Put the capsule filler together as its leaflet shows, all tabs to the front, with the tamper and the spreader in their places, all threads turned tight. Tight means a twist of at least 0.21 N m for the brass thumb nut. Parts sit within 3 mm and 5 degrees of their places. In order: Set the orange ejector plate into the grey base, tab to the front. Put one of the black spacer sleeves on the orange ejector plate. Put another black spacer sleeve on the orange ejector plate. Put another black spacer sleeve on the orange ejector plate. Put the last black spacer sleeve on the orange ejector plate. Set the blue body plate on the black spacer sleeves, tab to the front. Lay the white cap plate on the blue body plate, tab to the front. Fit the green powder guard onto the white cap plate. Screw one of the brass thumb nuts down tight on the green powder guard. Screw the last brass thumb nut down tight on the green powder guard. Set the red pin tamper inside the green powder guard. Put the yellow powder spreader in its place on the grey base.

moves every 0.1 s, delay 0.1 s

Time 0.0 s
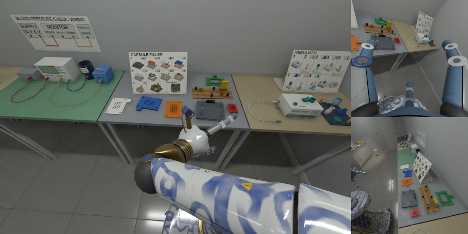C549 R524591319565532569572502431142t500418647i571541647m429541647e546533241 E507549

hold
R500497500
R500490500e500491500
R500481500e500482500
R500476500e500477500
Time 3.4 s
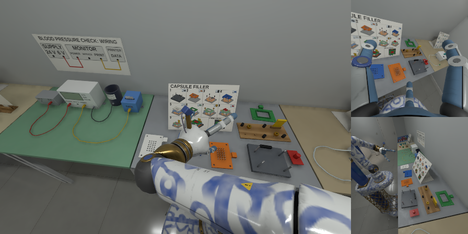C549 R524591319565532569572502431142t500418647i571541647m429541647e547533239 E507549

B513512502
B506505501
hold
hold
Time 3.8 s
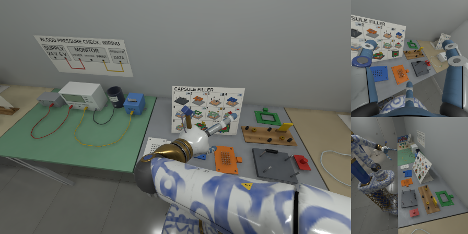C549 R524591319565532569572502431142t500418647i571541647m429541647e546533241 E507549

hold
hold
hold
hold
E495504
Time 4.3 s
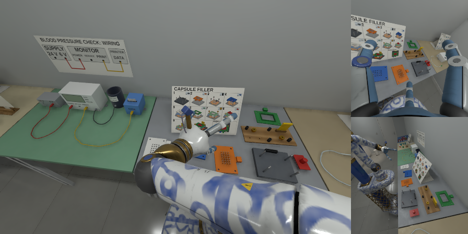C549 R524591319565532569572502431142t500418647i571541647m429541647e546533241 E507549

E483514
E471524
E470524
hold
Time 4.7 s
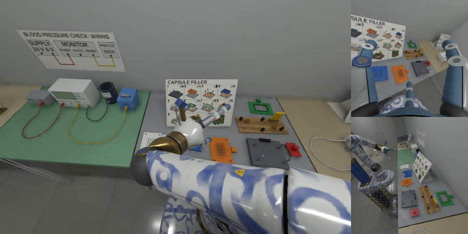C553 R518590322560532573577502436142t500418647i571541647m429541647e545532246 E503553

hold
hold
hold
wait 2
R501500500500501501500
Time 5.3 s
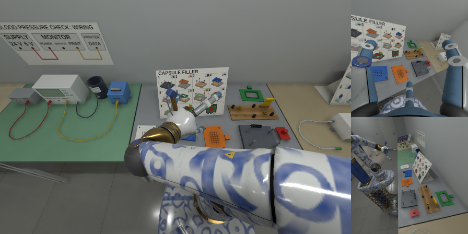C555 R513590324556532576580502440142t500418647i571541647m429541647e544532249 E500555

R503502502503504508500t500506500i495497500m505497500
R505504504507509517500t500512500i490494500m510494500
R508506507511516527500t500511500i490494500m510494500
R510508508514521534500t500509499i491495499m509495499
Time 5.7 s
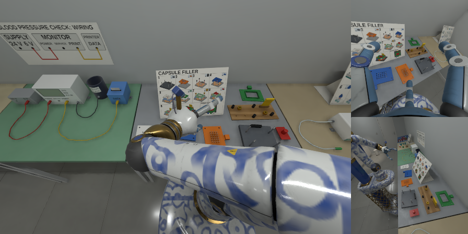C555 R515591325557536574573519434129t500427647i563536647m437536647e545532248 E500555

R510508510517524537500t500506500i491495500m509495500
R510507510518525536500t500505500i490495500m510495500
R510507511519526535500t500506500i490494500m510494500
R510507512519527534500t500507500i490494500m510494500
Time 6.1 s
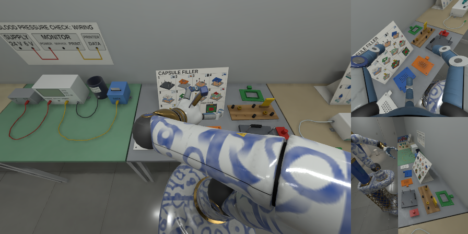C555 R519595329559550563525563427106t500436647i551530647m449530647e544532246 E500555

R510507514519529533500t500508500i490494500m510494500
R511508516519530532500t500508500i490494500m510494500
R512510517519531531500t500508500i490494500m510494500
R514511518519532530500t500508500i490494500m510494500
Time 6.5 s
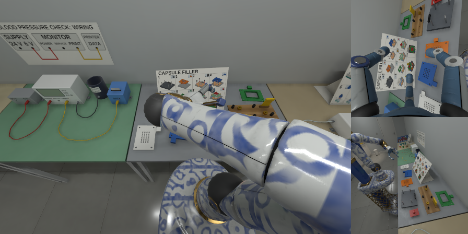C555 R523599334558561554464578450081t500446647i539523647m461523647e541532246 E500555

R516514520519534529500t500508500i489494500m511494500
R518517522518535528500t500511500i490494500m510494500
R521520522516536526500t500512500i495497500m505497500
R524524522514537526500t500512500i496498500m504498500
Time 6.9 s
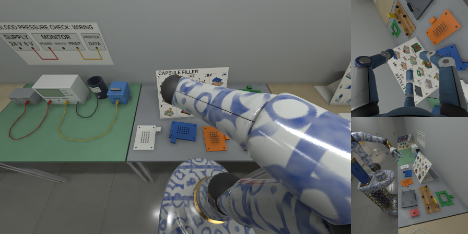C555 R530605343554572543420561499054t500458647i527516647m473516647e537531250 E500555

R528529522513538525500t500509500i499499500m501499500
R531534520511539525500t500507498i488493496m512493496
R534538517509540524500t500502500i499500500m501500500
R536542514507541523500t500504499i496498499m504498499
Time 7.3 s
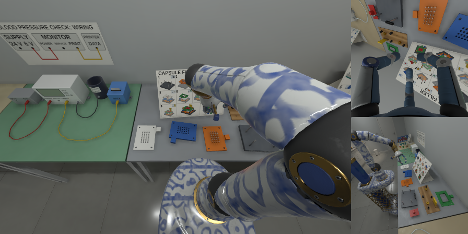C555 R542618351546584527420526554036t500469646i521512645m479512645e532529262 E500555

R537547510506541523500t500502501i505503502m495503502
R538551506504542523500i504502501
R538553500502542522500m497502501
R536556495500542522500
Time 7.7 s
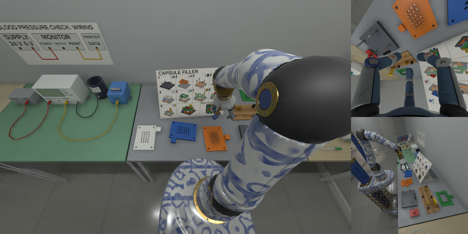C555 R556639354528596510463501593040t500471647i524514647m476514647e532530280 E500555

R533558489499541523500
R530558485498540523500
R524552483497535521500
R518543484497528518500
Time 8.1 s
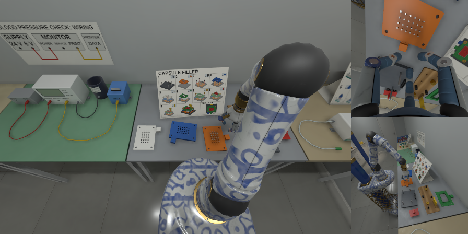C555 R568663349498600499521501598041t500471647i525515647m476514647e541538301 E500555

R511532486498520513500
R506522489499513509500
R502511494500506505500
hold
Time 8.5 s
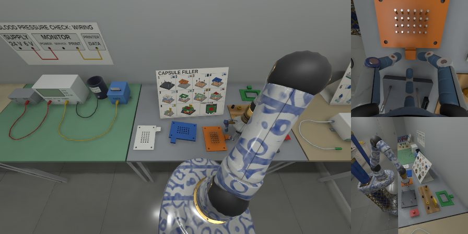C555 R572675344480598499545510588041t500471647i525515647m476514647e555546309 E500555

R500500500
R500500500500500500500
hold
hold
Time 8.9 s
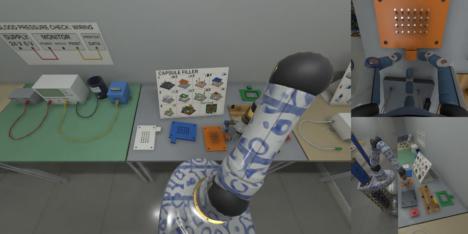C555 R572676344480598499546510588041t500471647i525515647m476514647e557546309 E500555

R499507502
R499515505499500501500
R500519504
R500517501
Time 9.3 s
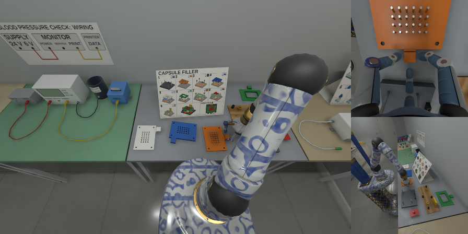C555 R572680345479598498546512588041t500471647i525515647m476514647e558549312 E500555

R500511500
R500504500
hold
Rm498501501
Rt500503500i497498500m501499501
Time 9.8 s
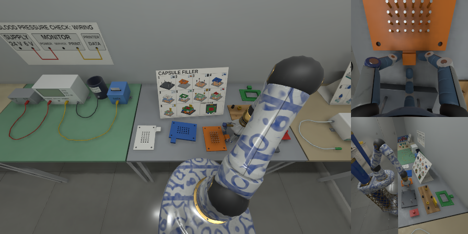C555 R572683345479598498546511588040t500471647i525515647m477513646e560551315 E500555

R499500500t500509500i492496500m506496501
R499499500t500504499i495497498m503498499
Rt500512494i484491492m515491492
Rt500523488i472482481m527485482
Rt500529482i465478472m531482475
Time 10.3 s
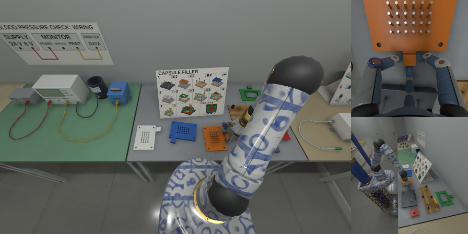C555 R572683345479598498546511588028t500477646i520513646m483509644e560551314 E500555

Rt500528483i467477473m525486481
Rt500523487i473479480m518490487
Rt500518491i478481485m514492491
hold
Ri478480484
hold
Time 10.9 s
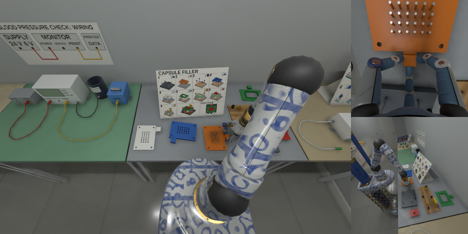C555 R572683345479598499546511588022t500478645i518513645m489506642e560551314 E500555

R500499500500500501500
R501498500500500505500
R502495500500500508500i479479484m515493491
R502485499500501506500
R502473498500505502500
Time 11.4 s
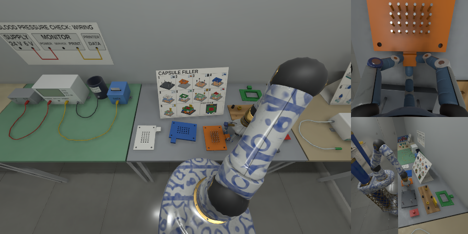C555 R572682345473596499545514588022t500478645i519512645m489506641e563552314 E500555

R511460493500519501500
R522451487500534501500t500522489i476479483m516493491
R531454482500543501500t500525487i473477479m519491488
R533463480500546500500t500527484i470475475m522489484
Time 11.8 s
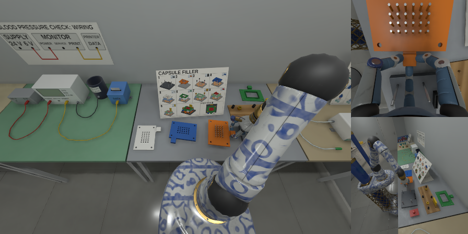C555 R577667343472596506566515574022t500477645i519512645m489506641e558543303 E500555

R536471479500547500500t500529483i468474473m523488483
R537475478500547500500
R539479478500546500500
R540484477500546500500
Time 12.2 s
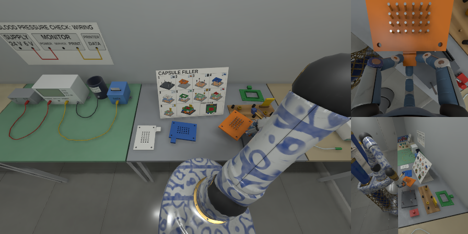C555 R592654335482596522597514517022t500478645i519512645m490506641e554536291 E500555

R540494477500542500500
R537505479500536500500
R525513486500525500500i469473472m522489484
R511515494500514499500
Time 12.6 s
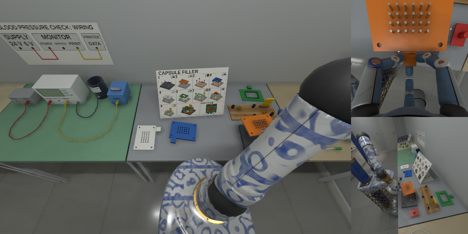C555 R608651326497596528590515458022t500478645i519512645m490506641e555536288 E500555

R502510498500506499500
R500504500
hold
hold
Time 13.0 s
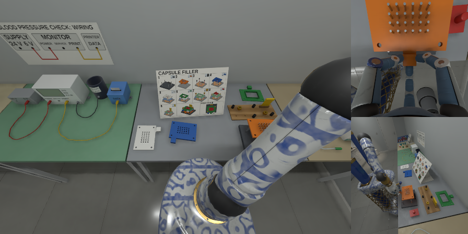C555 R612656324501596528583514446022t500478645i520512645m490506641e557537290 E500555

Rt500529482m521490485
R500499500501500500500
hold
hold
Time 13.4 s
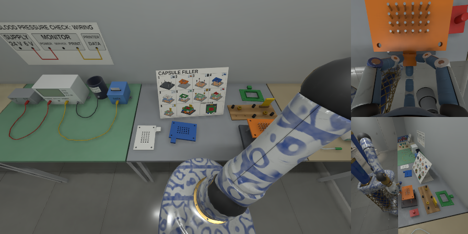C555 R612656324501596528583514447022t500478645i520512645m490506641e557537290 E500555

R501503495501500500500i468472471
R503506490502501501500
R505508487m520490486
R504507488502501501500
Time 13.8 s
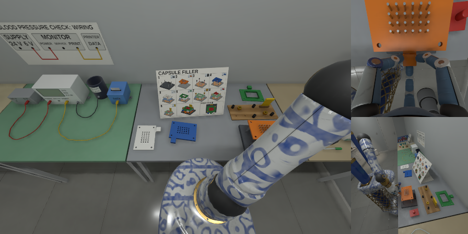C555 R612658322501596529583516446022t500478645i520512645m490506641e558537290 E500555

R502505493
hold
R500499500
hold
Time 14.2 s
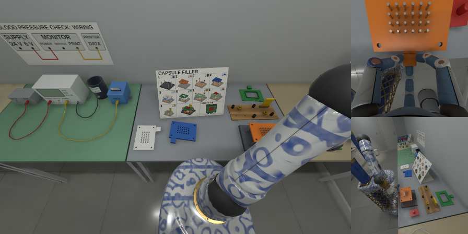C555 R613660319500595530582517446022t500478645i520512645m490506641e561538289 E500555

Rt501530482i468472470m519490487
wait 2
R498496498500500500500
R496492496
R496491496
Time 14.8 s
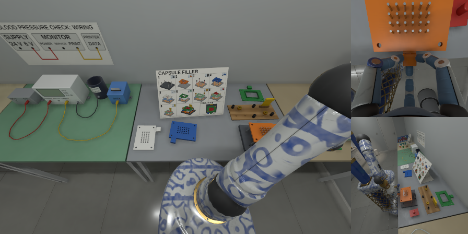C555 R613659319501595530582516446022t500478645i520512645m490506641e560538289 E500555

R497492497t501530482i468471470m518491488
R498495498
R499498499500500500500
hold
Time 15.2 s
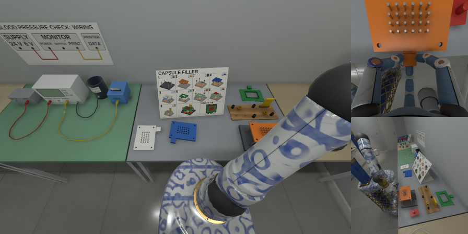C555 R612656318501595530582516446022t500478645i520512645m490506641e558536287 E500555

R500499500
hold
hold
Rt501530482i469471470m517492489
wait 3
R499501499
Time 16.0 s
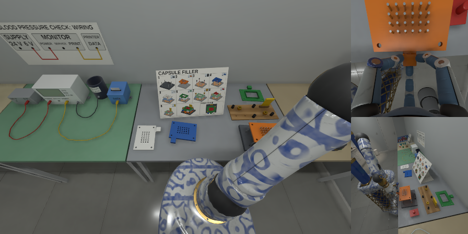C555 R612656318501596529582516446022t500478645i520512645m490506641e558536287 E500555

R499502499
R500504499
R500505500t501530482i469470470m516492490
R500505501
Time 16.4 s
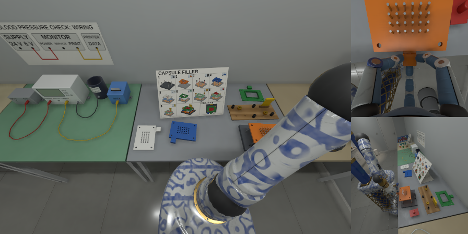C555 R612658317501596529582516446022t500478645i520512645m490506641e558537287 E500555

R500504501
R500504500t501529482
R500504500
R500504500
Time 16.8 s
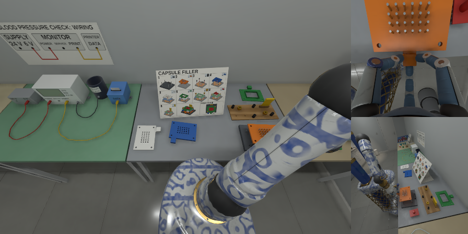C555 R611660318501596529582516446022t500478645i520511645m490506641e560538288 E500555

R500503500t501530482i470470470m515493491
hold
Rt501529482i470470471
Rt501529482
R500500500t501529482m514493491
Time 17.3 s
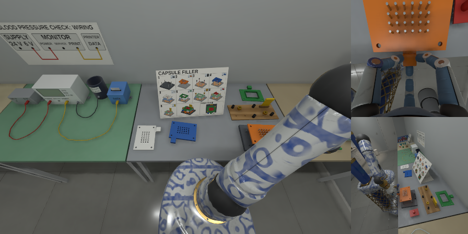C555 R611661318500596529582516446022t500478645i520512645m490506641e561538289 E500555

R500503500t501529483m514493492
R500510500t501529483
R500518500t501528484
R500523500t501527484m514492491
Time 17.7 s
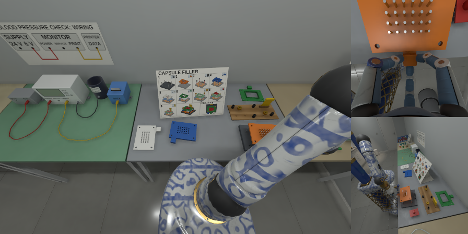C555 R612663318500595530582517446022t500479644i520512645m489507642e562539290 E500555

R500525501t501527485
R500524501t501527485i471469471
R500519501t501527485m510494493
R500514501t501526485i470471472m515491486
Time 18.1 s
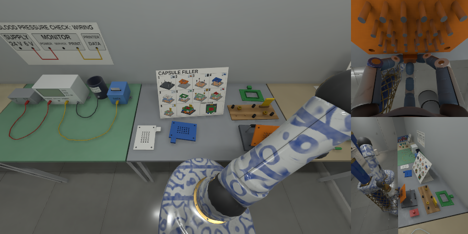C555 R612672317500595530582517446014t500479644i519513645m500501636e569543292 E500555

R500508501t501526485i471468471m501499499
R499504501t501526485m498501502
Rt501526485i472468471m494503506
Rt501526485m496503505
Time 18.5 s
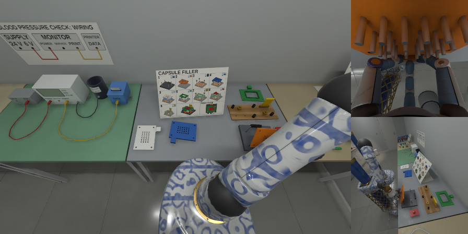C555 R612675317500595530582517446016t500479644i519513645m503499633e572545293 E500555

Rt501526485m499501501
R500498500t501526485m502499498
R500492497t501526485m503499497
R499485495t501526485m502499498
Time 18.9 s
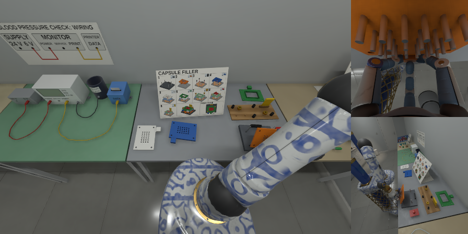C555 R612675317500595530582517446014t500479644i519513645m501500635e572544292 E500555

R499480494t501526485
R499477495t501526485m500500501
R500476495t501526486i470471472m507495494
R500475496t501526486i472468472m499500501
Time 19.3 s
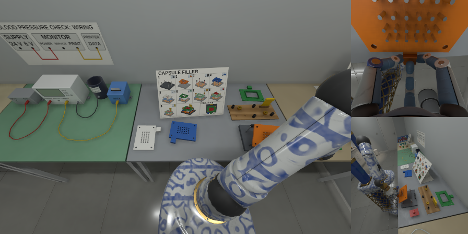C555 R611666315501595530582516446015t500479644i518513645m503499633e566540290 E500555

R500475496t501527485i472467470
R500477497t501528484i473468472m503497497
R500480497t501528484i477465472m497502503
R500485498t501527484
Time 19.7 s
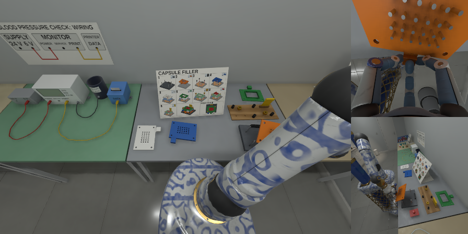C555 R611657313501596529583516446016t500478645i513515644m506497631e559536286 E500555

R500492499t501528484
R500497500
hold
Rt501529483m498502502
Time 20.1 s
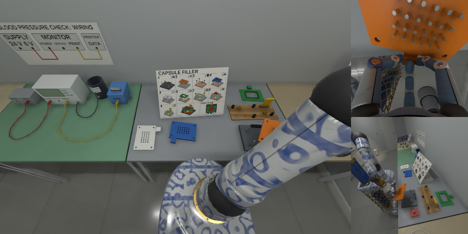C555 R611654313501596529582516446015t500478645i512515644m505497631e556535284 E500555

hold
hold
R496493503499497500500t501528483i480464473m499501501
R490487508497494500500
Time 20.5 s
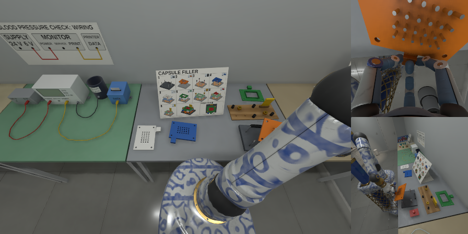C555 R611654313500596529583516446015t500478645i512515644m505498631e556535284 E500555

R482488514495490500500t501528483m500501500
R477493518494487500500
R474498520492484501500t501528484i480464474m501500500
R473500520491482500500t500529483i478467474m505496497
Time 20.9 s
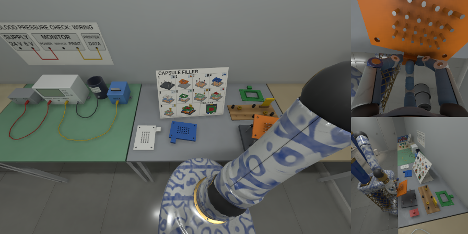C555 R603650318496598521590512459015t500478645i512515644m505498631e551533283 E500555

R472502520491481499500t501528483i480464473m499501502
R472503521491480499500t500529483i478466474m503497498
R472505521490479499500
R473507521490478497500t501528483i480463473m497502502
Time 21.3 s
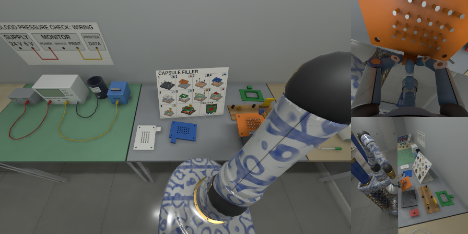C555 R592652326494600505598507484017t500478645i512515644m507496630e547534288 E500555

R473510520490478496500i479466474m501500499
R474513518491479496500t500528484i479466475m501499499
R476517517491480495500i481464475m498503502
R478521515492481495500t500529483i478466474m501499499
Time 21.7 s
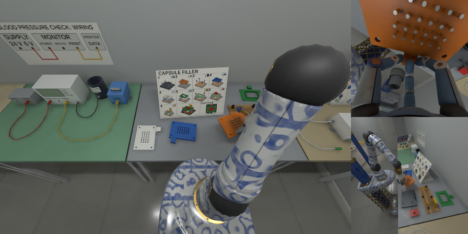C555 R581657333500599489599501514017t500478645i512515643m508496630e544536296 E500555

R481525513493481495500
R486528510495483495500
R490530507496485495500
R494530504497488496500
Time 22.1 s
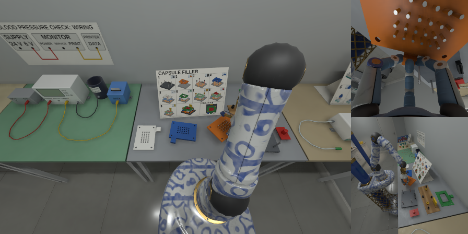C555 R574668338512597480592496539018t500478645i511515643m508495629e539541308 E500555

R497525501498492497500t500530482i479465474
R499518500
R499509500
R500502500t500529483i480465475
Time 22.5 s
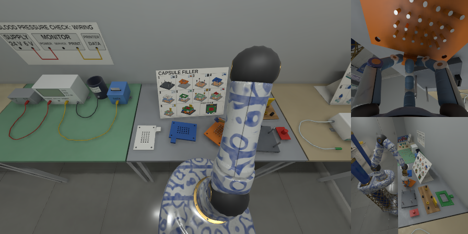C555 R573677339518596479587494548018t500478645i511515643m508495629e537548317 E500555

hold
hold
Rt499530481i481465475
hold
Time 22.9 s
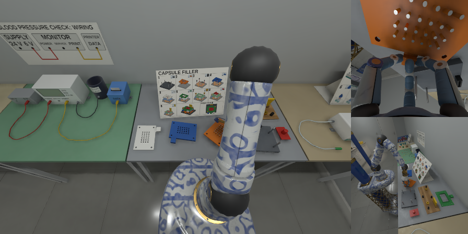C555 R573678339518596479587494548018t500478645i511515643m508495629e537548318 E500555

hold
R500500500t499529482i482465476
R500503500500500501500
R500505500501500502500
R500505500
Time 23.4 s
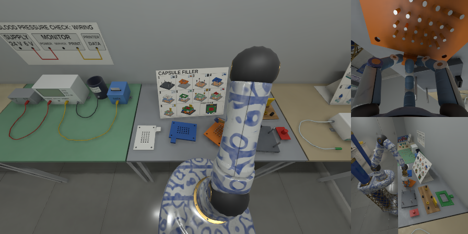C555 R573678339518596479587494548018t500478645i512515643m508495629e537548318 E500555

R500505500t499530482i483465477
R500505500501500501500
R501505500501500502500
R501505499
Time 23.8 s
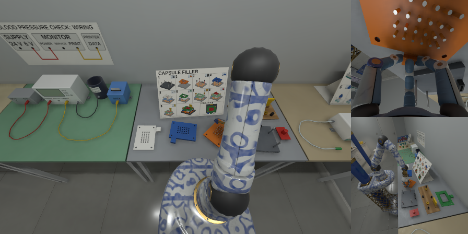C555 R573681339516597480588495548018t500478645i512515643m508495629e539550319 E500555

R500504500
R499503500t499530482i484465478
R500502500
hold
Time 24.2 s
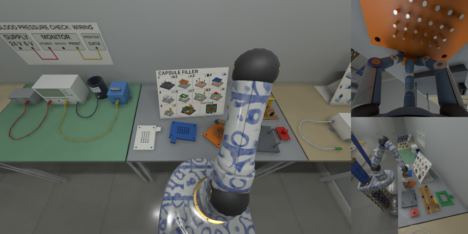C555 R574683339515597480588496548018t500478645i512515643m508495629e540551320 E500555

R500500500t499530481
hold
Rt499530481i485464478
Rt499530481i485464479
R500501500t499530481
